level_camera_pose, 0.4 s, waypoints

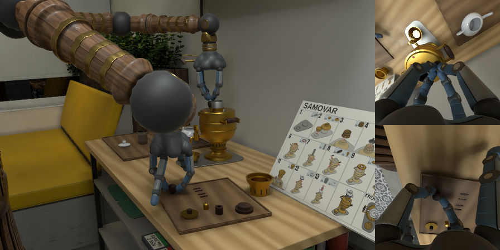R -61 419 1009, 0 100 0, 95 0 -31, 19, tips 0 -20 177, 138 0 164, 0 19 177, -141 0 162. L 87 198 1419, 0 100 0, -60 0 80, 8, tips 0 14 179, 13 0 179, 0 -14 179, -12 0 179. Base. Camera 451, -1 22 98, 100 4 0
R485605502500600500595500469019t500500500i500500500m500500500r500500500 L522550605500600500440500580008t500500500i500500500m500500500r500500500 B500500500

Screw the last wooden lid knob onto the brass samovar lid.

R485604502500600500595500469004t500511495i490500507m500483491r513500510 L522550605500600500401500517006t500499500i499500499m500501500
